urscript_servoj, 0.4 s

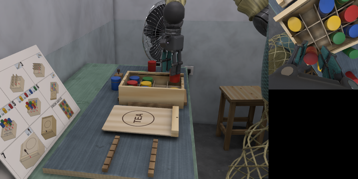R joints 140 40 38 132 -70 -57 42, 540 -175 135, 0 -1 -100, 45 -89 1, 45. Torso joints 597. Base. Camera 857 827 469, -14 -91 -38, -99 16 -1
servoj([2.4369, 0.7026, 0.6555, 2.3064, -1.2244, -0.9999, 0.7320])
rq_move(154)
set_torso([0.597])
set_base([0.000, 0.000, 0.0000])

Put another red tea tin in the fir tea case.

servoj([2.3746, 0.6802, 0.6219, 2.3090, -1.3048, -0.9381, 0.7773])
rq_move(176)
set_base([0.000, 0.000, -0.0001])
